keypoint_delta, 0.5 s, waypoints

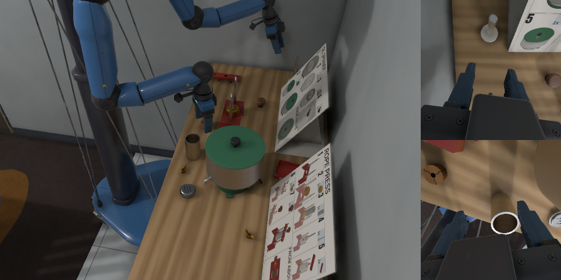R -26 939 1026, 0 100 0, 38 0 -92, 76. L 310 900 1481, 35 93 -13, -36 0 -93, 45. Base. Camera 1083, 0 71 70, 100 0 0

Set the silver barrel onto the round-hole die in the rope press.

R500500501501500499501500499 L551504485502500500502499500 B500500500
